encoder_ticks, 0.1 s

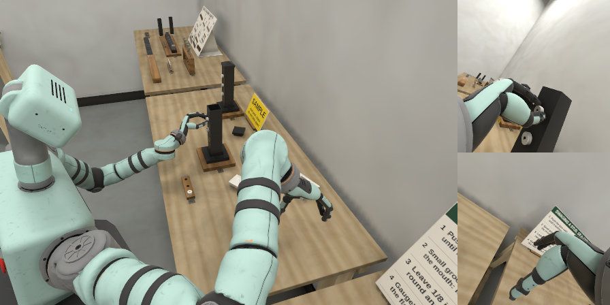R joints 113 98 -78 113 -139 115 -140, 492 -384 333, 0 0 -100, 77 -64 0, 81, tips 13 -10 103, 18 89 104, 3 90 105. L joints 33 23 -13 100 -43 -44 152, 664 231 210, 93 -37 0, -34 -84 -42, 12, tips 13 -26 105, 18 -50 105, 3 -50 105. Torso joints 189. Base. Camera 85 -630 850, 50 61 -61, 78 -63 1
3337,3158,1164,3338,461,3357,452,81,13,-10,103,18,89,104,3,90,105,2421,2308,1902,3191,1554,1542,3774,12,13,-26,105,18,-50,105,3,-50,105,189,0,0,2048

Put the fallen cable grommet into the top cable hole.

3337,3158,1164,3338,461,3357,452,81,13,-10,103,18,89,104,3,90,105,2421,2308,1902,3190,1554,1542,3774,13,13,-25,104,18,-51,105,3,-51,105,189,0,0,2048
